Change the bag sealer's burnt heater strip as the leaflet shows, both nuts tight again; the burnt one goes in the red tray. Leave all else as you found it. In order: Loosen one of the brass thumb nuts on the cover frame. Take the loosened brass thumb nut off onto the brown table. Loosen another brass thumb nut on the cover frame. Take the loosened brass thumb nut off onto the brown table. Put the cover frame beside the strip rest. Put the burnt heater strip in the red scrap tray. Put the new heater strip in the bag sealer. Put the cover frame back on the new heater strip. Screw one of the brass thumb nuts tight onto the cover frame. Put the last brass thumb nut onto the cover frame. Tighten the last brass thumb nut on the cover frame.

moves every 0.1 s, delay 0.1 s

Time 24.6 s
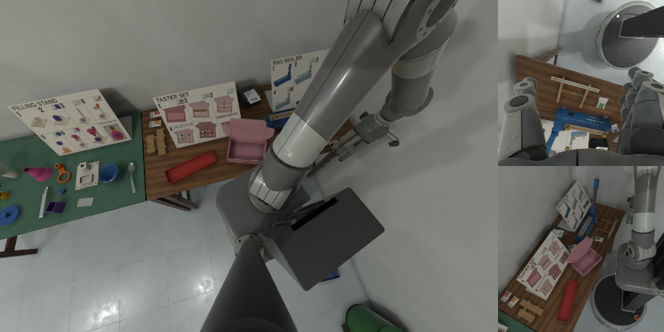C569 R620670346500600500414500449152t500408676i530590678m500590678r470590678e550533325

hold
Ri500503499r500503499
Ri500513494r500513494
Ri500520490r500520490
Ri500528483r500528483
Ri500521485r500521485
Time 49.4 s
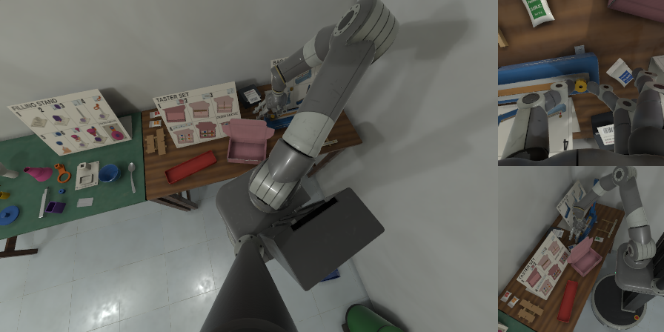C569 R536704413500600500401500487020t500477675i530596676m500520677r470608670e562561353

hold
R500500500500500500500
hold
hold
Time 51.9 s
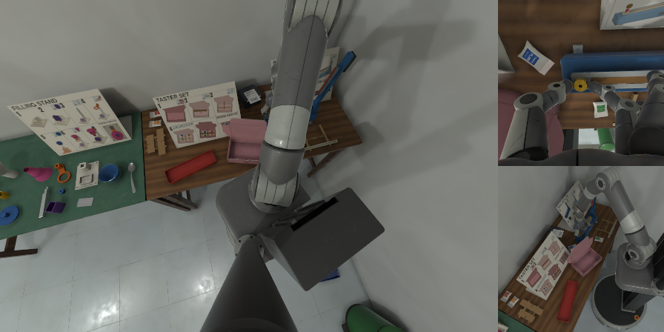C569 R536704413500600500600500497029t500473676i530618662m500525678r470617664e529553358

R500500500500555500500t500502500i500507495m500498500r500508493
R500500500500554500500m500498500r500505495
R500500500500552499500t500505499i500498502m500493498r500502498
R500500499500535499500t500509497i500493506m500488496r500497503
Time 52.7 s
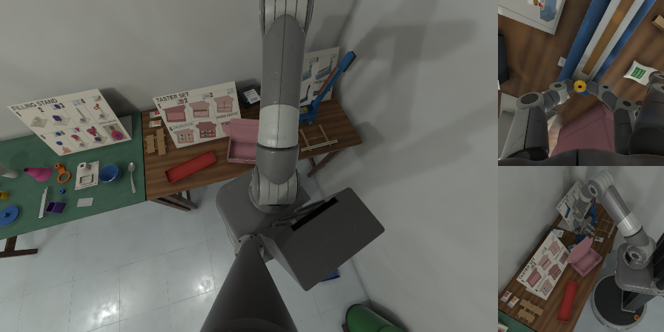C569 R536704413500600500578500437020t500475675i530614665m500519676r470613667e522553359

R500500500500444500500i500492505r500494504
R500500500500444500500i500492505r500495503
R500499500500445500500i500493504r500494503e526500496
R500500499500446501500i500493504r500495503
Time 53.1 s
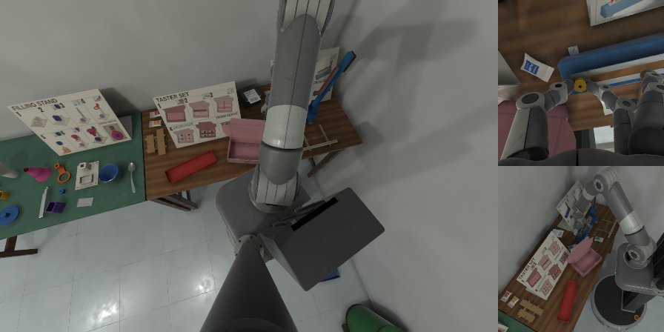C569 R536704413501600500598499520020t500476675i530605671m500519677r470606671e531553358

R500500499500445501500i500494503m500486495r500495503
R500500500500445500500i500495502r500495503
R500500499500446500500t500509497i500496502r500497501
R499500499499446500500i500496502m500487495
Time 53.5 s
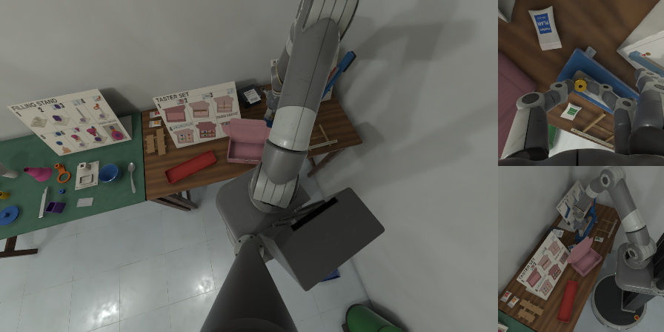C569 R536704413500600501549499587020t500477675i530598675m500520677r470600674e541554356

R499500499499446500500i500496502r500498500
R500500499499445501500i500497501r500496502
R500500499500445501500e525507496
R499500499500446500500m500485494r500496502
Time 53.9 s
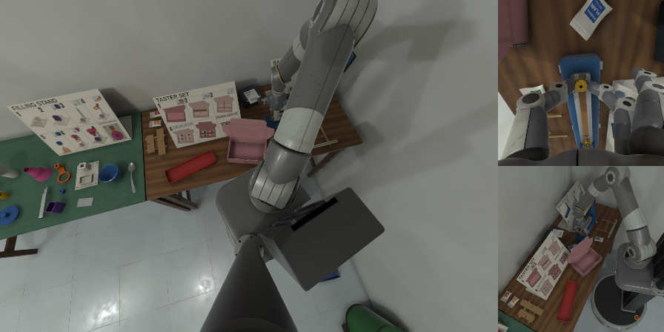C569 R536704413500600501466499594020t500477675i530594677m500520677r470597676e550556355

R499500498500446500500
R499500498499446500500
R500500498499448500500e519508497
R500500498500449500500
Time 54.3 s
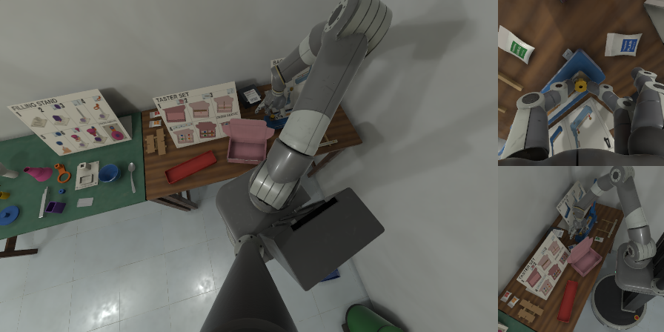C569 R536704413500600500407500537020t500477675i530594676m500520677r470594677e558559353

R500500498500450500500
R500500498500462500500
R500500498499483500500
hold
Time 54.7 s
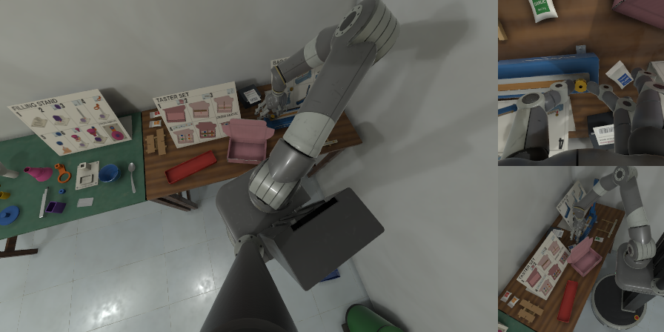C569 R536704413499600500402500483020t500477675i530594676m500520677r470594677e563562352

hold
Rt500507498m500489496
R500500498500505499500t500502499m500496499
R500500498500524499500t500499500m500501500e484492503
R500500498500545500500t500498500m500502500
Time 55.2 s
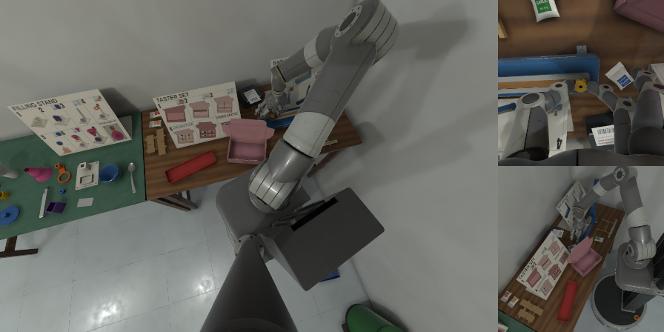C569 R535704413500600500401500485021t500476675i530594676m500520677r470594677e562561353

R500500499500553500500t500498500
R501500500500554500500
R501500501500555500500
R500500500500556500500
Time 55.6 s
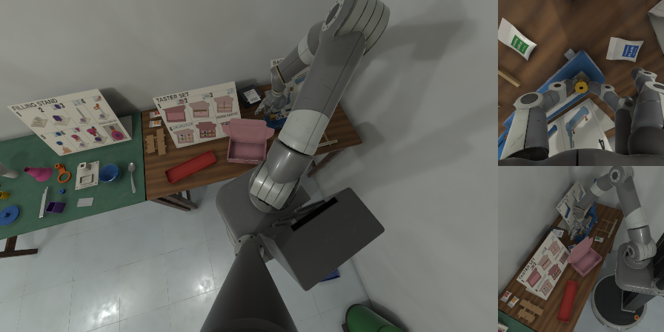C569 R536704413500600500424500565026t500474676i530594676m500524677r470594677e551557355

R500499500500556500500
R500499500500555500500
R501500500500555500500
R501500500500555500500
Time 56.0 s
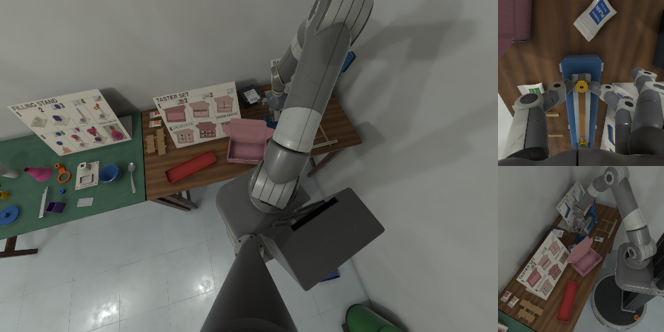C569 R536704413500600500502500600026t500474676i530594676m500524677r470594677e542554357

R500500499500555500500m500498499
R500500499500556500500m500499500e481497502
R500500499500556500500
R500500500500555500500
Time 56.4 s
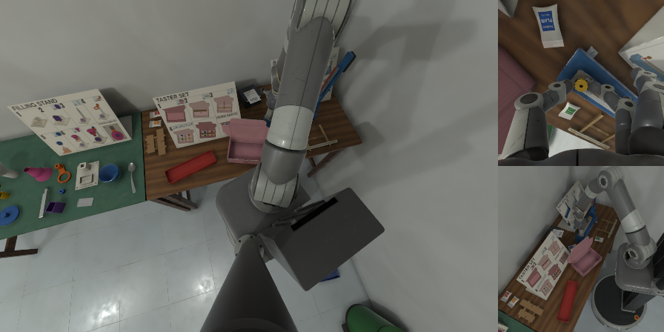C569 R536704413500600500578500562026t500474676i530594676m500523677r470594677e533553358

R499499500500555499500
R499499500500555499500i500507497m500501500r500507497
R500500500500555500500i500509496r500509496e480501502
R501500499500555500500t500502500i500529481m500500501r500529481
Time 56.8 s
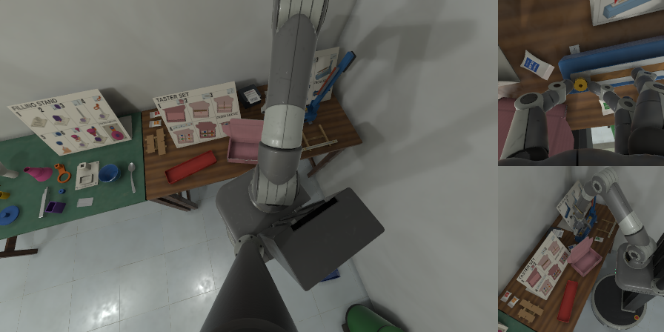C569 R536704413500600500598500480026t500474676i530598675m500523677r470598675e523553359

R500500499500556499500m500499500
R499500500500554499500t500506498i500513490m500493498r500513490e477503503
R500500500500535500500t500510497i500495504m500487496r500499501
Rt500511496i500492506m500486495r500492506
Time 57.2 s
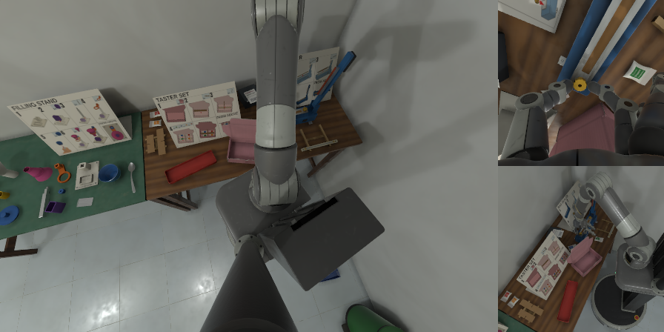C569 R536704413500600500552500415022t500475675i530621660m500520677r470621660e514554360

R502500500500483499500t500511496i500492506m500486495r500492506
R501500500500458499500i500492505r500492506
R501500500500447500500t500511497i500492505m500487496r500492505
R502500500500445501500i500492505r500492505
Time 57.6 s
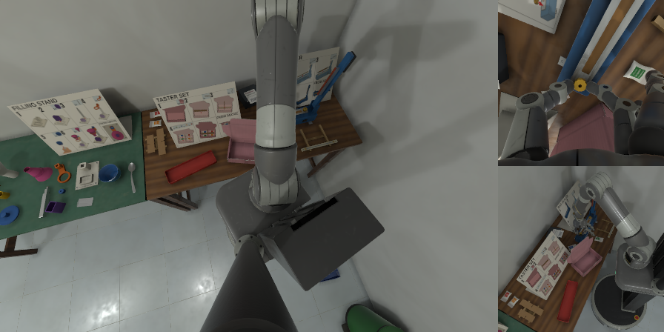C569 R536704413500600500579500439020t500476675i530610668m500519676r470612667e519553360

R501500500500445501500i500492505r500492505
R500500500500446500500i500492505r500492505e525499496
R500500500500446500500i500491504r500493504
R500500500500446501500
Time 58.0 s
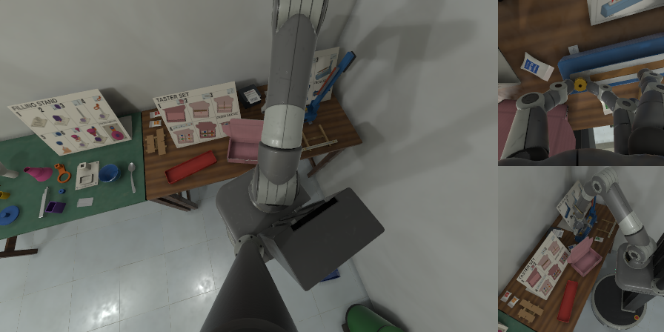C569 R536704413501600500598500520020t500476675i530601674m500519677r470602673e529553358

R500500500500447501500
R499500500500447500500i500498501m500486495r500498500
R499500500500446500500
R499500499500447500500t500509497r500498501
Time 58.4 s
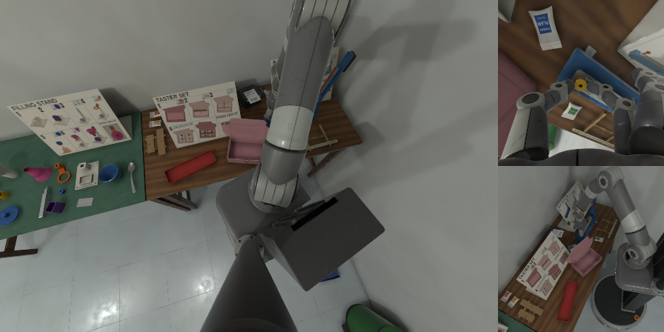C569 R536704413500600500550499586020t500477675i530595676m500520677r470598675e538553357

R499501499499447500500r500497501
R499501499499447500500e524506497
R499500498499446501500
R499500498499446501500
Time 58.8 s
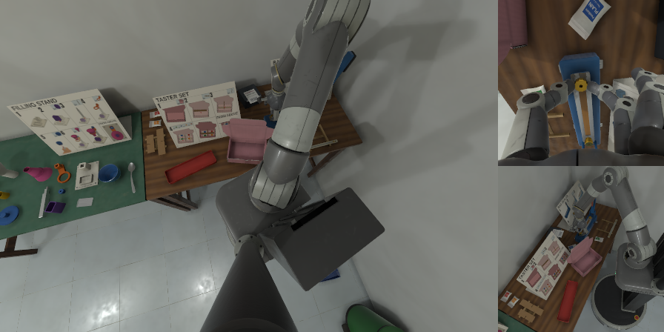C569 R536704413500600501469500595020t500477675i530594676m500520677r470594676e548555355

R499501498500447500500
R499501497500447500500
R499501497499447500500
R499501497499449500500
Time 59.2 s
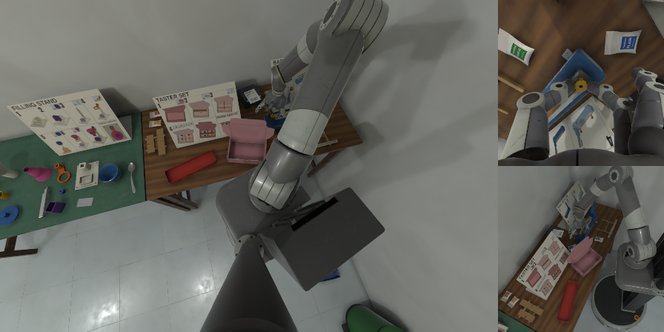C569 R536704413500600501408499540020t500477675i530594676m500520677r470594676e556558354

R500501497499450500500
R500500497500450500500e517508497
R500499498500463500500
R500498498499484500500
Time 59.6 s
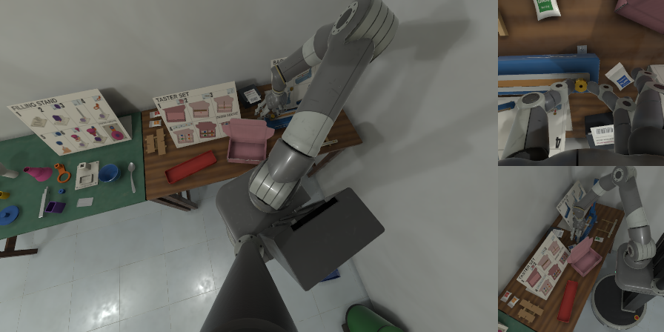C569 R536704413500600501406500465020t500477675i530594676m500520677r470594676e563561352

R500498498
hold
hold
hold
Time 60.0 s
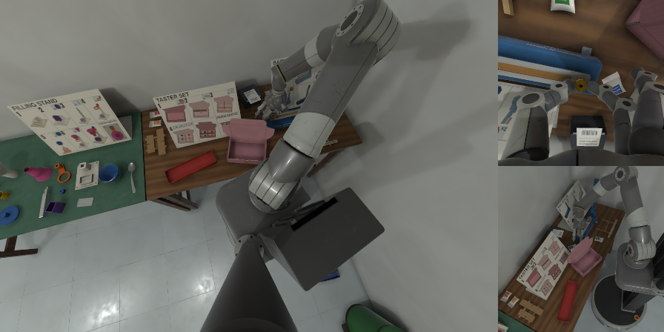C569 R536703413500600500409500458020t500477675i530594676m500520677r470594676e563561352

R500501499500501499500t500506498m500490496
R500503499500504500500t500502499m500497499
R500503500500519500500t500499500m500501500
R500502500500535500500t500498500m500502500
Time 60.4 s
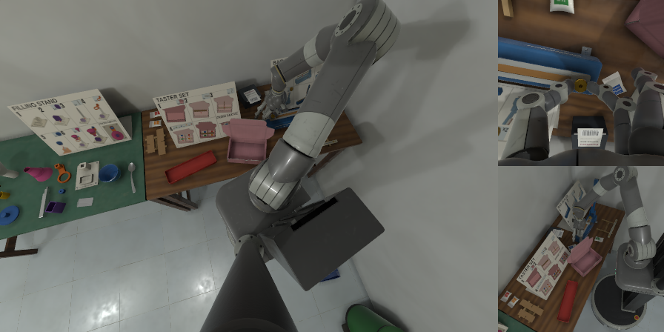C569 R536703413500600500407500464021t500476675i530594676m500521677r470594676e561560353

R500501500500541500500t500497500m500502500
R500500500500542500500t500501500i500530481m500499500r500530481e490496502
R500500500500542500500t500506499i500526484m500492498r500526484
R500500500500539500500t500510497i500512493m500485495r500512493
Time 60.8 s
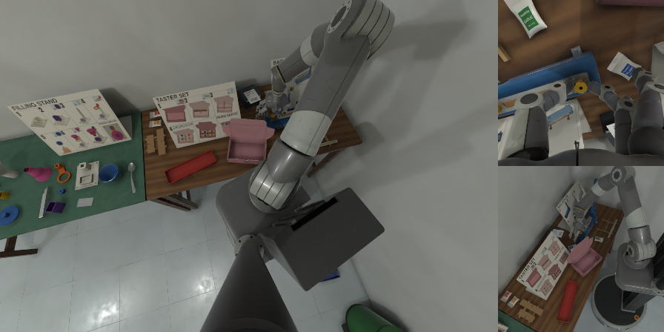C569 R536704413500600500404500527024t500475675i530610668m500522677r470610668e556558354

R500499501500524500500t500511496i500492505m500483494r500492505
R500499500500505500500i500492506r500492506
R500500499500482500500t500510497i500492505r500492505
R500500499500465500500i500492505r500492505
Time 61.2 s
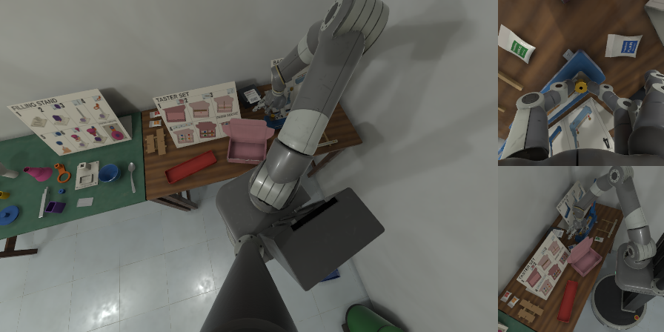C569 R536704413500600500413500549020t500477675i530610668m500521677r470610668e555558354

R500500500500458500500i500492505r500492505
R500500500500457500500i500492505r500492505
R500500500500458500500i500493503r500492504e515507497
R500499500500461500500
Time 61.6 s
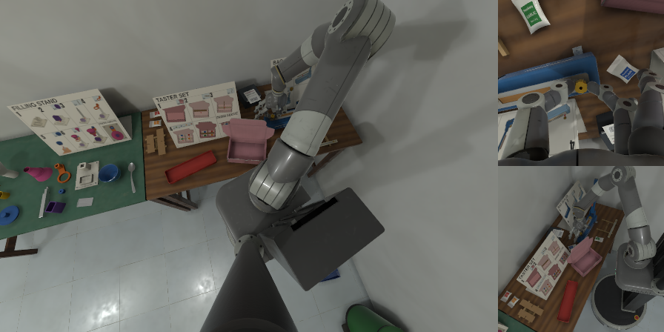C569 R536704413500600500401500487020t500477675i530601674m500520677r470601674e561560353

R500498500500476500500
R500496500i500497501r500498501
hold
hold
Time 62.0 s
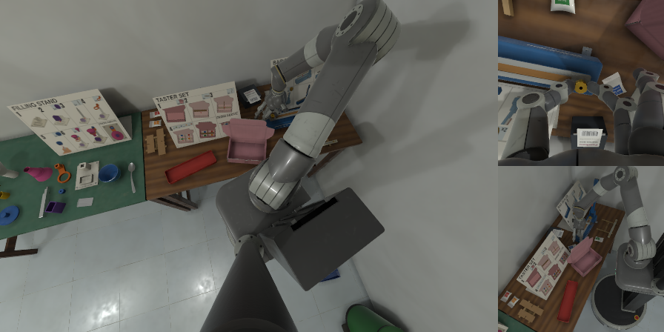C569 R536703413500600500409500458020t500477675i530596675m500520677r470596676e563561352

hold
R499497500
R499493500
R500491500
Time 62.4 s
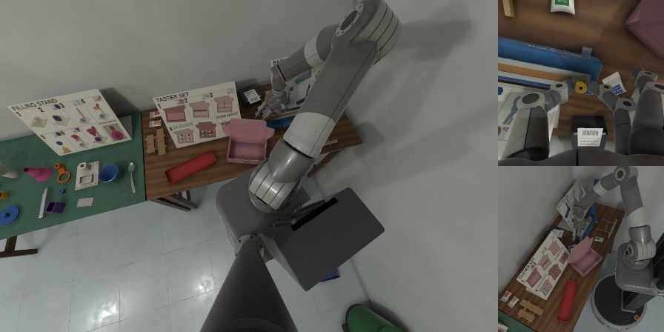C569 R536702413500600500409500459020t500477675i530595676m500520677r470595676e562560351

R500489500
R501483500
R503477499
R509473497
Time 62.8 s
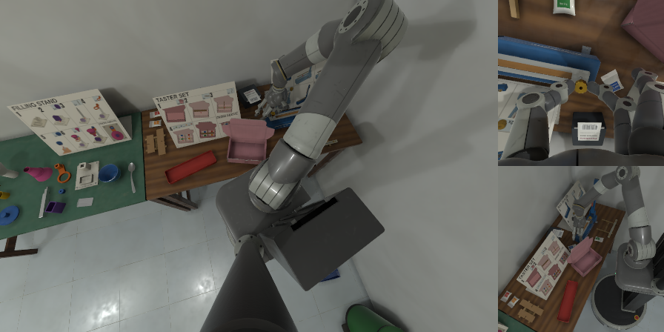C569 R536695413500600500409500459020t500477675i530594676m500520677r470595676e562555347

R516472497
R525478495
R533487493
R542497492e520501483
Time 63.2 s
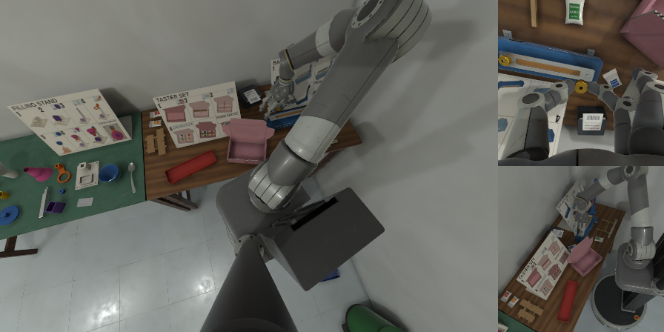C569 R545685411500600500409500459020t500477675i530594676m500520677r470595676e565550339

R550505490500501500500
R556510489500505500500
R558511489500511500500
R557511489500518500500
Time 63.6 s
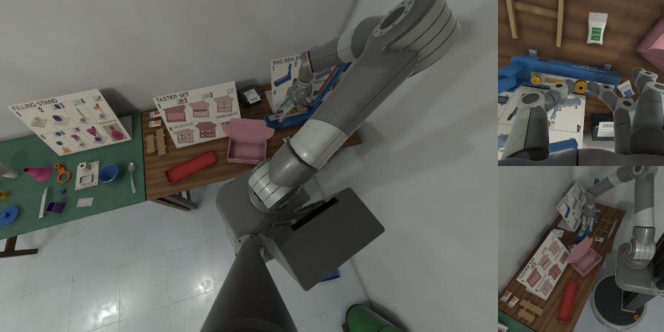C569 R568687406500600500407500464020t500477675i530594676m500520677r470595676e575553332

R558511488500523500500
R558510488500527499500
R558510488500529499500e517512492
R558510489500531499500
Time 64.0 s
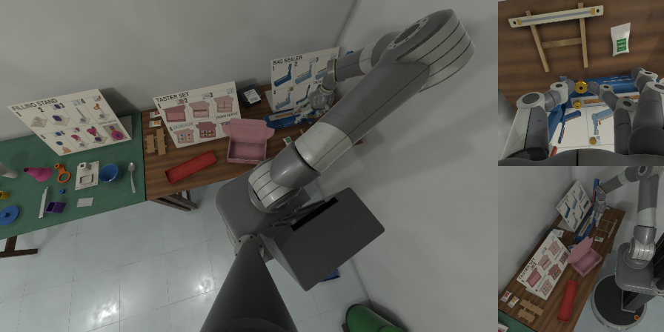C569 R594692401500600500400500501020t500477675i530594676m500520677r470595676e583558328

R558511488500533500500
R557511489500534500500
R557511489500534499500
R555511489500533499500
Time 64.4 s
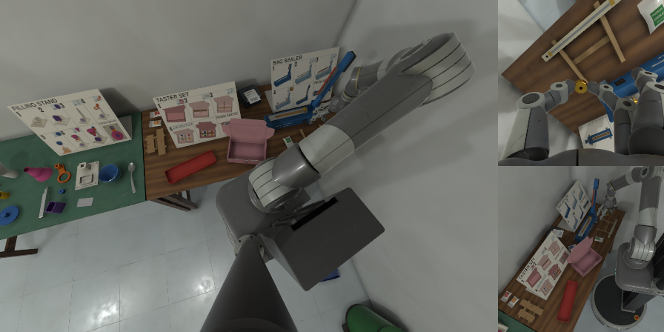C569 R617697397499600500411499545020t500477675i530594676m500520677r470595676e589564327

R552512489500532499500
R544516491500530499500
R535522493500528499500
R525529495500524499500e512528504
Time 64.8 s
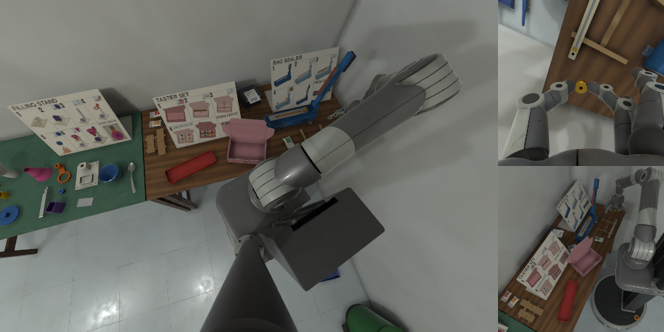C569 R642704392499600500448500586020t500477675i530594676m500520677r470595676e596577329

R518534497501520499500e511529505
R510535498501513499500e507526507
R503531500500506499500e505523507
R500522501
